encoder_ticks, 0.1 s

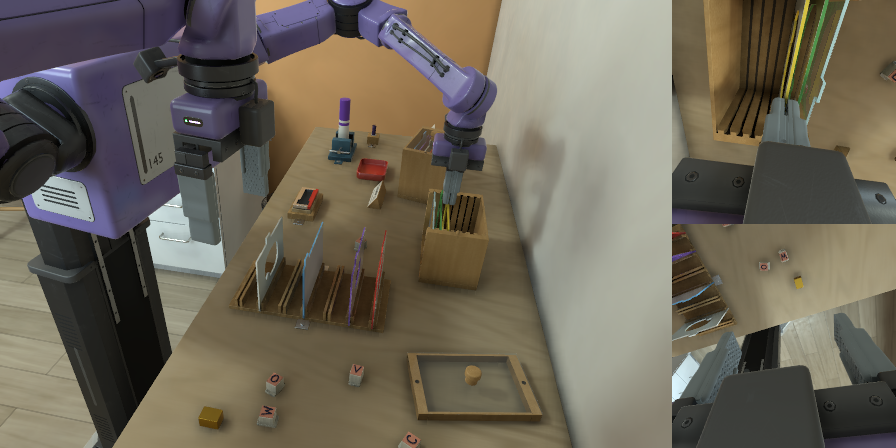R joints 152 62 59 124 -14 -118 97, 361 -224 340, 0 0 -100, 0 -100 0, 94. L joints 117 45 51 90 -46 -85 -22, 553 273 138, 0 0 -100, -99 -14 0, 2. Torso joints 746. Base. Camera 597 -599 593, -26 80 -53, 94 33 4
3773,2748,2719,3462,1886,701,3150,94,3375,2561,2627,3071,1528,1081,1796,2,746,0,0,2048

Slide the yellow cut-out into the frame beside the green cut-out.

3773,2748,2719,3462,1886,701,3150,94,3371,2559,2626,3069,1524,1087,1794,0,746,0,0,2048
